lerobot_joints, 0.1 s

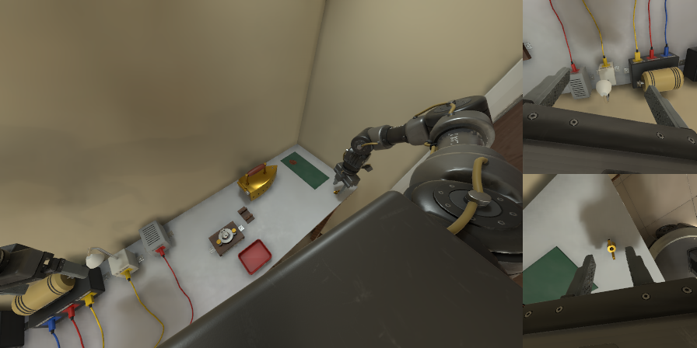R joints 74 75 -121 86 -43 -1 24, 348 -612 50, 0 1 -100, -98 22 0, 45. L joints 116 50 -121 130 -72 6 151, 410 330 300, 0 0 -100, 26 97 0, 110. Torso joints 870. Base. Camera 115 -39 760, 54 -32 -78, -51 -86 0
{"right_j1.pos": 74.1, "right_j2.pos": 74.7, "right_j3.pos": -121.2, "right_j4.pos": 85.5, "right_j5.pos": -43.1, "right_j6.pos": -0.6, "right_j7.pos": 24.1, "right_grip.pos": 41, "left_j1.pos": 115.5, "left_j2.pos": 50.4, "left_j3.pos": -120.5, "left_j4.pos": 130.1, "left_j5.pos": -71.7, "left_j6.pos": 5.7, "left_j7.pos": 151.2, "left_grip.pos": 100, "t1.pos": 870.1, "forward.pos": 0.0, "left.pos": 0.0, "turn_left.pos": 0.0}

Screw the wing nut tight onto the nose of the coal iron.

{"right_j1.pos": 70.1, "right_j2.pos": 72.2, "right_j3.pos": -121.6, "right_j4.pos": 82.8, "right_j5.pos": -39.3, "right_j6.pos": -0.5, "right_j7.pos": 24.2, "right_grip.pos": 41, "left_j1.pos": 115.5, "left_j2.pos": 50.4, "left_j3.pos": -120.5, "left_j4.pos": 130.1, "left_j5.pos": -71.7, "left_j6.pos": 5.7, "left_j7.pos": 151.2, "left_grip.pos": 100, "t1.pos": 870.0, "forward.pos": 0.0, "left.pos": 0.0, "turn_left.pos": 0.0}
